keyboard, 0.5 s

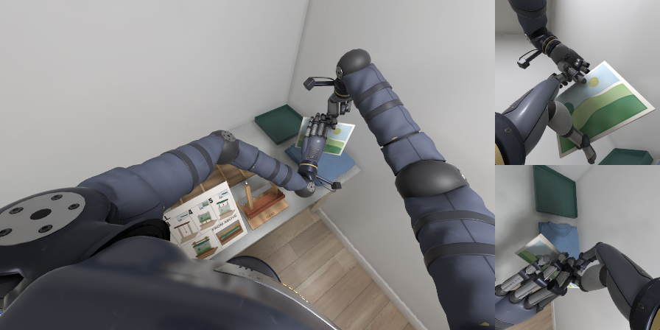R 314 410 468, 21 91 -35, 24 30 92, 3, tips 15 37 124, 24 55 126, 6 55 125, -10 41 57, -22 41 52. L 272 460 463, 28 30 91, -10 96 -28, 96, tips 15 34 108, 21 -127 109, 4 -128 111, -12 -128 107, -29 -119 90. Base. Head 22 55. Camera 1587, 0 82 57, 100 0 0

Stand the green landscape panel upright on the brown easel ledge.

R> x3 little 0 1 -1 L> a8 r8 s27 thumb 0 0 1 index 0 1 0 little 0 -1 0
